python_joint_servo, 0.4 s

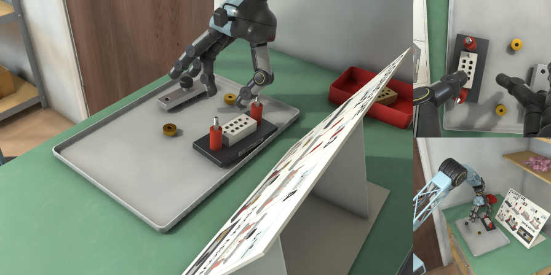R joints 11 53 29 83 -45 69 -125, 794 -2 99, -13 -34 -93, -93 36 0, 46, tips 0 -36 175, 30 109 169, 0 33 178, -30 109 169. Torso joints 518. Camera 968 -665 538, -24 74 -63, 95 31 0
arm.servo_j([0.195, 0.917, 0.506, 1.452, -0.778, 1.199, -2.179])
arm.gripper.move(0.046)
arm.move_thumb(0.000, -0.036, 0.175)
arm.move_index(0.030, 0.109, 0.169)
arm.move_middle(0.000, 0.033, 0.178)
arm.move_ring(-0.030, 0.109, 0.169)
torso.move(0.518)

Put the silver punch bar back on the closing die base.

arm.servo_j([0.156, 0.783, 0.565, 1.781, -0.935, 1.049, -2.201])
arm.gripper.move(0.047)
arm.move_thumb(0.000, -0.037, 0.175)
arm.move_index(0.030, 0.124, 0.158)
arm.move_middle(0.000, 0.034, 0.178)
arm.move_ring(-0.030, 0.124, 0.158)
